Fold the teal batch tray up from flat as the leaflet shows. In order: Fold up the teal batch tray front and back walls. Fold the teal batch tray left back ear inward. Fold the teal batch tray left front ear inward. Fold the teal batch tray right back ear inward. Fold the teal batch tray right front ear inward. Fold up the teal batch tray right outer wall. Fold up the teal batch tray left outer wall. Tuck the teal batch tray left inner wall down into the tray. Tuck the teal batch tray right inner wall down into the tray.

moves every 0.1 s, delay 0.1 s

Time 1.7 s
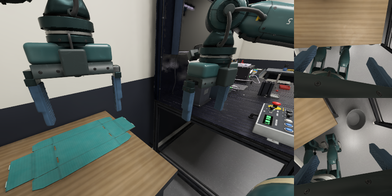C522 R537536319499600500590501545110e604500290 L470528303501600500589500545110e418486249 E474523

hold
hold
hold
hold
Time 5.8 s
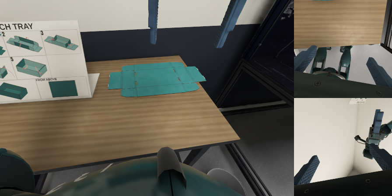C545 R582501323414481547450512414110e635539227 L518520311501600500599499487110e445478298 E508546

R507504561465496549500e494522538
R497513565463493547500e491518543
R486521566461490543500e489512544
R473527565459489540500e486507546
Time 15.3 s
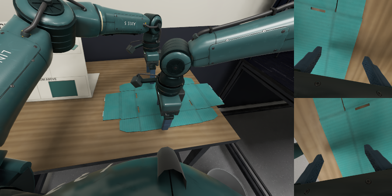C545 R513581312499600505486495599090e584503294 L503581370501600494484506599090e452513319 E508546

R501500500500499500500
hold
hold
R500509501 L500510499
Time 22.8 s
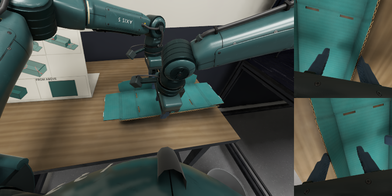C545 R512578320495596528483471594055e584499292 L506579354502599489482512598053e446506317 E508546

R497495513519500504500 L503496486490500498500
R498500513519500504500 L503500486491501498500
R498504513519500503500 L503504486491501498500
R497508514518500503500 L503508485491500499500
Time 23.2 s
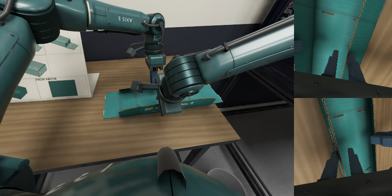C545 R511577325490583555485444582020e583496291 L507578348505597475483525595019e445509318 E508546

R497511514515500503500 L502512486492500499500
R498512511511500502500e492511510 L502512489495500499500
R499510506507500501500e493507507 L501509492
R500501499497500499500 L499500501501500500500
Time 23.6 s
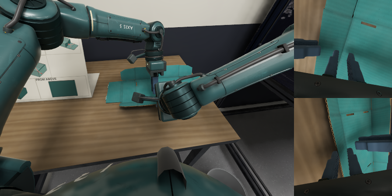C545 R510581330488573568487431571020e580500294 L508583344506594468483533593019e445512319 E508546

R502491491487500498500 L498490511505500501500
R503485484480500497500 L497485519509500502500
R504487478476500496500 L497487522511500502500
R504490476473500495500 L496490525512500502500
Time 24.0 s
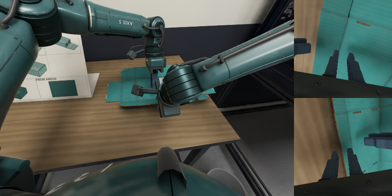C545 R512577324492587548484451586020e582494290 L507578350504598478483522596019e446509318 E508546

R504491476474500495500 L496491525511500502500
R503488480476500496500 L496487521510500502500
R504484489480500498500 L496483514507500501500
R512486509486499503500 L489485508505500500500e492487495
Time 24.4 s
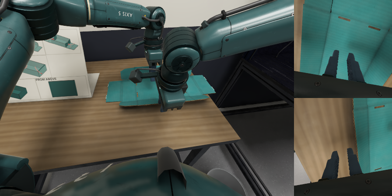C545 R513572316497598519482481597020e584494290 L505574358501600491482509598019e446506317 E508546

R521491529490499509500 L482491505503500499500
R527497540492500512500 L478496504502500499500
R526501542493500513500e524528500 L477497504502500499500
R519513537493499513500e516530504 L477496503502500499500
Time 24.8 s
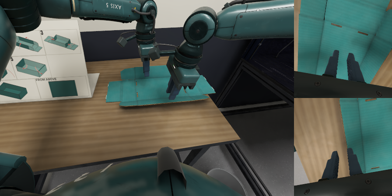C545 R521569328484599504483493598020e594503289 L498570360503600495482505598019e441502315 E508546

R513527531493499513500e509534508 L477495503502500499500
R506540521494499510500e504534509 L477495504502500499500
R503544512497500506500 L476496503502500499500
R500533504499500502500 L477495503502500499500
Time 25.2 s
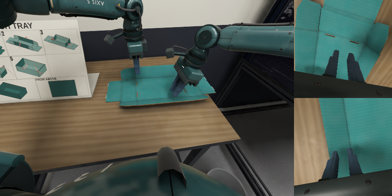C545 R526581339467594494482500598020e598516292 L488568362504600499482502598019e431500313 E508546

R500519501 L479496503502500499500
R500512500 L487498502
R500510500 L495499501
R500509500
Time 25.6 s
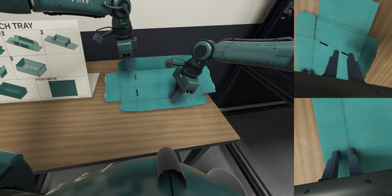C545 R526588340466594494482500598020e599522294 L481567363506600501482500598019e424500311 E508546

R500510499
R500510499
hold
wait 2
L500501501
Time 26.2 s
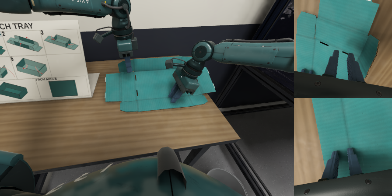C545 R526589340466594494482499598020e599523294 L481566363505600501482500598019e424500311 E508546

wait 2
R500503500
R500496500
R500489501
R499483503e498490499
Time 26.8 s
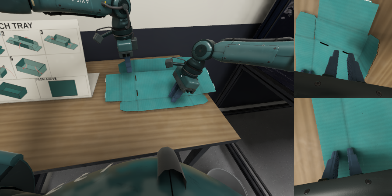C545 R526587340467594494482500598020e599522293 L481567363505600501482500598019e424499311 E508546

R499478507e495489501
R499473511e493489502
R498469513e491487502
R498470512
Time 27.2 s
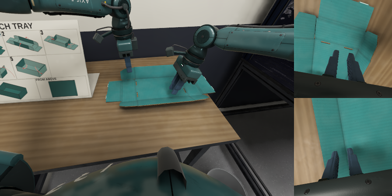C545 R526576344467594494482500598020e596517294 L481567363505600501482500598019e424500311 E508546

R499480508
hold
hold
hold
hold
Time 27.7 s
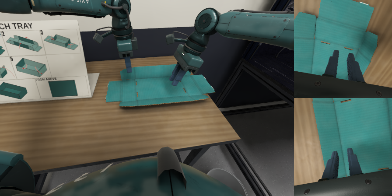C545 R525571346467594493482500598020e594516295 L481567363505600501482500598019e424500311 E508546

R491502493502501496530 L515502514502501501535
R481502485503502492500 L529505528504502503500
R476502482504502489500 L537506533505502504500
R477503482504502489500 L537506533506502503500
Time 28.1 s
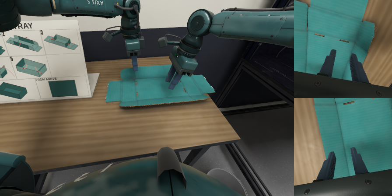C545 R519572341476597498484498599042e590511295 L490568372502600505484495599040e437503315 E508546

R477504482504502489500e475479503 L536509532506502503500
R479506482504502489500 L533515530505502503500
R484512483504502489500 L522529521503502502500
R491519485504502490500 L510540511
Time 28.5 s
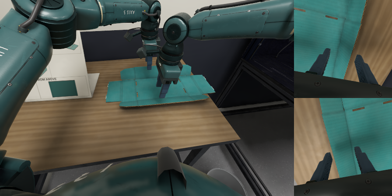C545 R511575334492600504487495599050e579504297 L503575383498599511488489599054e457514319 E508546

R496524491502502493500 L502538503
R499525496501501496500 L500527499
R500518499 L500513499
L500504500
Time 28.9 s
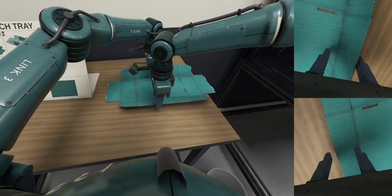C545 R510584331499600507488493599050e575506299 L503587384498599511488489599054e457520320 E508546

hold
hold
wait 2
L500499499
hold
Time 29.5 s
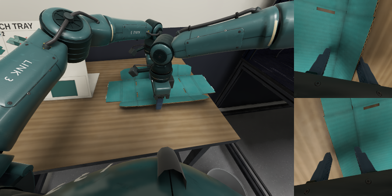C545 R510584331499600507488493599050e575506299 L504587383498599512488488599054e457519320 E508546

Le500496498
hold
hold
R500501499500500500485 L501507493497500500500
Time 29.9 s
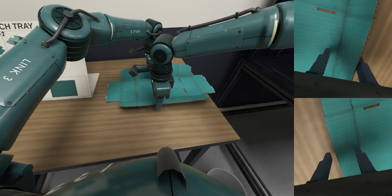C545 R510584332499600507488493599050e575506299 L504586383498599512488488599054e457518320 E508546

L501512485494500499500
R501501498 L502510478492500499500
L503505474492500499500
R501499499502500500500 L504503472
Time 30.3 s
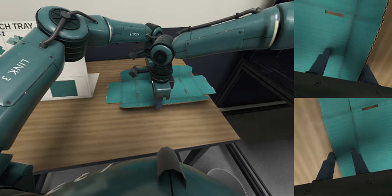C545 R510585331499600507488493599035e576506299 L505590376500600502488498599055e455519320 E508546

R500498499504500501500 L503502473497500500500
R500494499506500501500e502489494 L502500478
R500491503508500501500 L503501478
R501489505511500501500 L503502480
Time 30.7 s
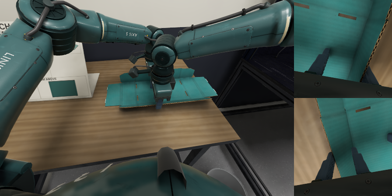C545 R510582330498599514488486598036e577502297 L505590367500600501487499599056e450514320 E508546

R500488504512500502500 L503500483
R500492502509500501500 L502500489
hold
hold
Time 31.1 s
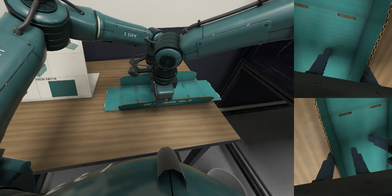C545 R510579330497597525488475596036e578498294 L506590362500600500487500599055e449512319 E508546

hold
R501496500509500501484 L501501494500500500500
R501492499518500502500 L502501489e499493498
R501492501521500503500 L502500486e499491497
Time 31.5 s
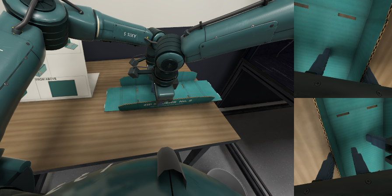C545 R510578330496594533488467594032e578497293 L506590361500600500487500599056e449512319 E508546

R500495506520500503500 L502500486
R499499509518500502500 L502501488
R499502510516500502500e491497501 L501502490
R499506509514500502500 L501502492
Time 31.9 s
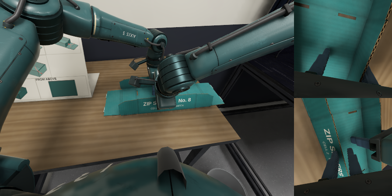C545 R510577331493582556489443582020e577492290 L507590356500600500487500599055e448509318 E508546

R499509509512500501500 L501503493
R499510508510500501500 L501505496
R500509507 L500506497
R501502501496500499500 L500506498
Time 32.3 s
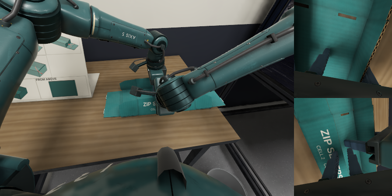C545 R510579334491572569491431572019e574494293 L507590355500600501487499599056e447508318 E508546

R502495495487501498500
R503491487479501497500 L500503498
R503489480475500497500 L500501500
R502490478474500497500 L499498506
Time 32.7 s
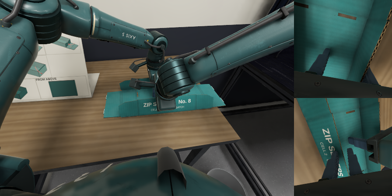C545 R511577330494585552489448585020e576491290 L507590355500600500487500599055e447508318 E508546

R502492478474500497500 L499493513
R502492480478500498500 L498483518
R501490483483500499500 L498472519
R501485491488500499500e502501500 L498459515
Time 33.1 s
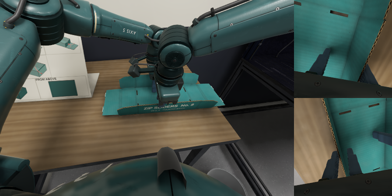C545 R512573320498598518488482598020e580492290 L506584361500600500487500599054e448508318 E508546

R502483501491499500500e502501500 L496454509
R512487517493499505500e518510500 L484465507501500499500
R525495530493499511500e533523500 L470483509500500498500
R531500538493500514500e537530500 L463494511500500498500
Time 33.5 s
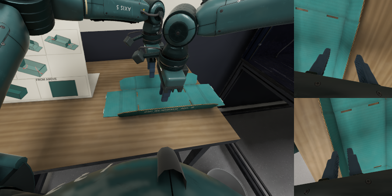C545 R517567326490599506487492599020e587497290 L500570365502600500488500599054e443503316 E508546

R528504538493500515500e530533502 L462494510500500498500
R520513539494499515500e519536507 L461493509500500498500
R513520536494499514500e508535510 L464494509500500498500
R506516523496500509500 L477496507
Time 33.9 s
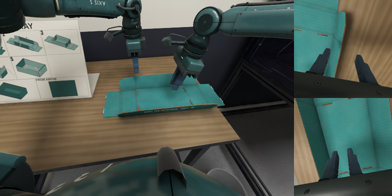C545 R525571340471596497487499599020e596508291 L486567368504600500488500599054e433502315 E508546

R502506509
hold
R500500500501500500500
hold
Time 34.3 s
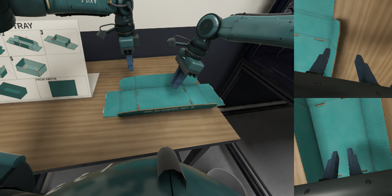C545 R526573344466594495487501599020e596513293 L482566369505600501488500599054e429502314 E508546

R500503500 L500500500500500500460
R499522500 L500500500500500500460
R498542500 L498503501501500500460
R498539499e498516506 L489517508508500501460
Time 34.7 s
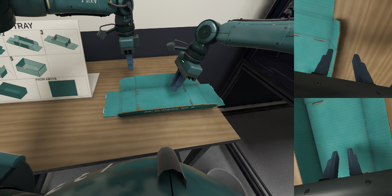C545 R526579345466594495487500599020e596515293 L482566369505600501488500599038e429502314 E508546

R499521499 L480533515514500501466
R499510500 L481546513517500502500e476516500
R500509500 L489550505516500502500e477523502
R501508500 L496533490509500500500e480515499
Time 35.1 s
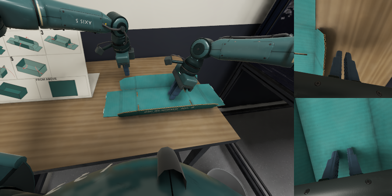C545 R525589344466594495487500599020e596520295 L475582374502598520488481597002e422505313 E508546

R501508499 L498512476502500498500
L498502471498500498500
L498502469496500499500
L501502467494501498500
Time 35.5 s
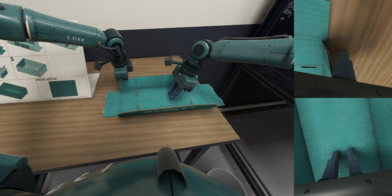C545 R525589345465594496487500599020e596521295 L474588363504597522487478597000e413508311 E508546

L506501466493501497500
L515499470493500497500
L524498476493500497500
L531498485493501497500e520498508
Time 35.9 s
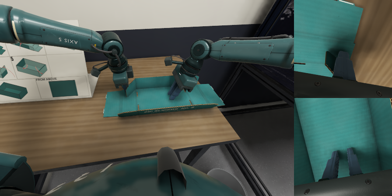C545 R525589345465594496487499599020e596521295 L480587350509599513487488598000e412508311 E508546

L533498495493501497500
L532499505493500497500
L528502513493500497500
L522504516495500498500
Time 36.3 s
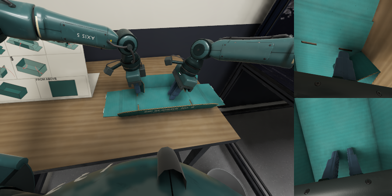C545 R525589345465594496487500599020e596521295 L493587351513599503487498599000e422510315 E508546

L516502513498502499500
L510488495501507501500
L507473476501514502500
L502464466501517502500
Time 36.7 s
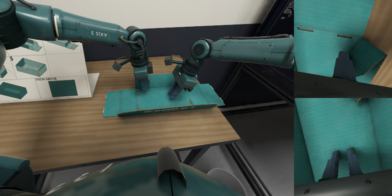C545 R525589345465594496487500599020e596521295 L498582349512599501498499600000e426508316 E508546

L498465464501518502500
L493470462501518503500e486479486
L489478458501518503500e485481486
L485489454501518503500
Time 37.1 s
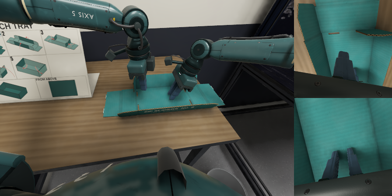C545 R525589345465594496487500599020e596521295 L496570335509600500520498598000e422502312 E508546

L483497453500518503500
L482502453500518503500
L481506454500518503500e484497490
L483517461500519503500e489501495
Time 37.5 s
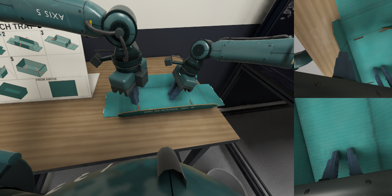C545 R525589345465594496487500599020e596521295 L490569315505600500545498589000e414499307 E508546

L485529471500520503500e496508502
L489541484500520503500e502515510
L491545499500519503500e505520513
L490531521500518502500e496520508
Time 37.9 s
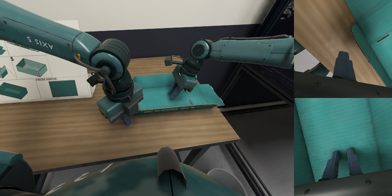C545 R525589345465594496487499599020e596521295 L484582305501600500569499573000e412501307 E508546

L487513540500517500500e487516500
L489502545500517500500
L496501540500517500500
L507500535500517500500
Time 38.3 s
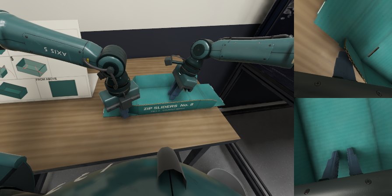C545 R526589345465594496487499599020e596521295 L479587319500600500585500553000e409508309 E508546

L517498530501517500500
L526497522501517500500
L532497514500517500500
L533500504500517500500
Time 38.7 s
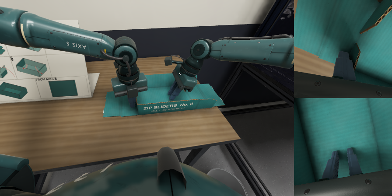C545 R525589345465594496487500599020e596521295 L487587330500600500595500531000e415510313 E508546

L530502496500516500500e529500509
L524504491500510500500e523498506
L518503492
L514502506
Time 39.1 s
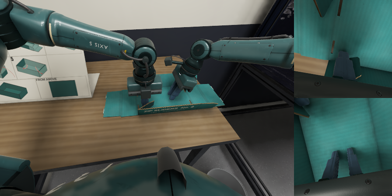C545 R525589345465594496487500599020e596521295 L498588329500600500599500513000e427511317 E508546

L511500523
L509502534
L507505534
L504508522
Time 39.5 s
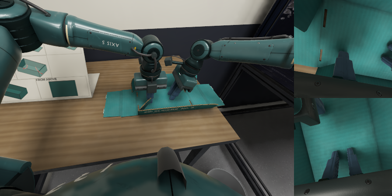C545 R525589345465594496487500599020e596521295 L503588338500600500599500513000e432513319 E508546

L501510509
L500509501
L500508500
L500508500
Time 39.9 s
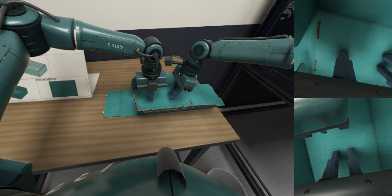C545 R526589345465594496488499599020e596521295 L504591342500600500599500513000e435516320 E508546

L500509500
hold
hold
R501498500499500499480
R502485501
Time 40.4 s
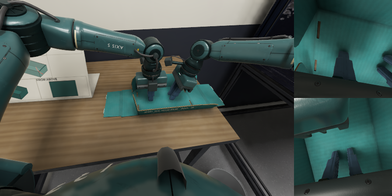C545 R526589345465594496488499599020e596521295 L504591342500600500599500513000e434516320 E508546

R506466508502501498500
R513454515505501496500e499474493
R519456524507501494500e495474494
R522464531507501493500e491482499
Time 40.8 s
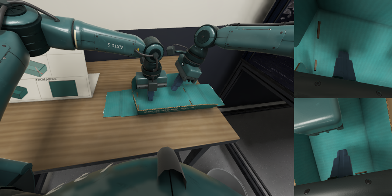C545 R529574348470595501488496599000e595512293 L504591342500600500599500513000e434516320 E508546

R525480540506501493500e487494505
R527494547506501494500e483503510
R527503549506500494500e480510513
R527506549507501494500e477510514
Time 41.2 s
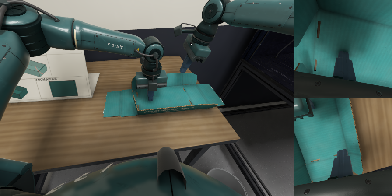C545 R540567365478597510489487599000e589512297 L504590342500600500599500513000e434516320 E508546

R525516544507501494500
R522529536507501493500
R516543523507501493500
R510549510507501494500
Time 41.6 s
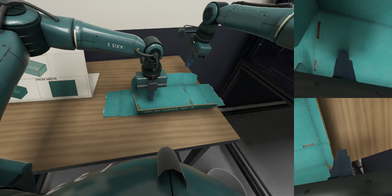C545 R549575382487597519488479597000e582519301 L504591342500600500599500513000e434516320 E508546

R508535492503500497500
R508516479499500499500e523494489
R509503473497500501500e524486486
R508502471496500501500e523489486 L500509500500501500500
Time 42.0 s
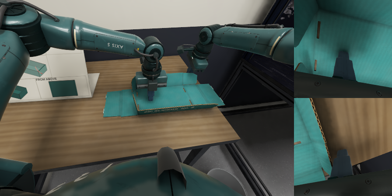C545 R552586379491597523488476596000e588521299 L504591342500600500599500513000e434516320 E508546

R507503468494500501500e522493486
R503502466493500501500e519493487
R493500467492500502500e512494491
R482499471492499502500e504495496
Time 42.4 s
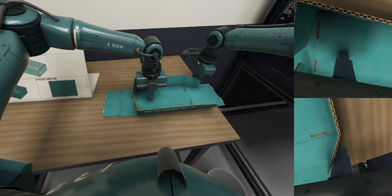C545 R555586364490598515489484598000e598516293 L504590342500600500599500512000e434516320 E508546

R474498480492499502500e493496503
R469498488492499502500
R468500498492500501500
R469503505493500501500
